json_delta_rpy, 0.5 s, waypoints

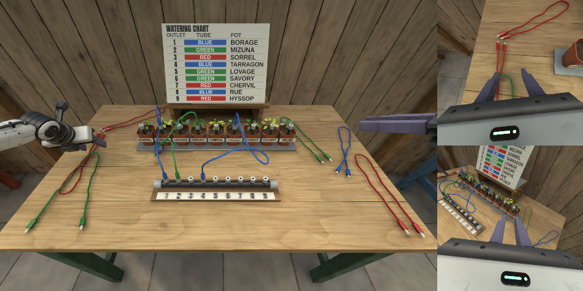R 515 -379 286, 70 45 -56, 54 -84 0, 24. L 655 495 60, 54 13 -83, 23 -97 0, 62. Base. Head 0 45. Camera 151 0 574, 70 0 -71, 0 -100 0

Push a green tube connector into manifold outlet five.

{"right": {"position": {"x": -0.3, "y": -0.1, "z": -0.1}}, "left": {"position": {"x": -30.6, "y": -6.5, "z": -33.5}, "rotation": {"roll": 0.1, "pitch": 0.1, "yaw": -5.2}, "grip": 0.19}}
